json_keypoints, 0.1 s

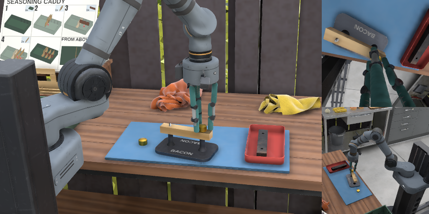R 445 -326 103, 0 0 -100, 87 -50 0, 34. Camera -795 -570 674, 89 26 -37, 26 -96 -5
{"arm": {"points": [445.4, -325.6, 223.4, 421.4, -312.8, 103.4, 468.2, -339.4, 103.3]}}

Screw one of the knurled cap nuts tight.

{"arm": {"points": [444.5, -325.7, 223.3, 417.3, -325.6, 103.4, 471.1, -326.3, 103.3]}}
